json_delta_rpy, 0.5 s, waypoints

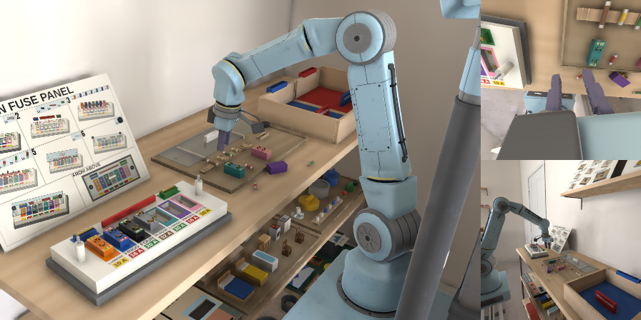R 510 6 131, 11 4 -99, 30 -95 0, 31. Base. Camera -158 892 677, 50 -73 -47, -81 -59 5

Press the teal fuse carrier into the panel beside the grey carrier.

{"arm": {"position": {"x": 10.3, "y": -63.4, "z": -42.2}, "rotation": {"roll": -2.6, "pitch": 5.9, "yaw": -16.2}}, "base": {"forward": 0.0, "left": 0.1, "turn_left": 0.0}}
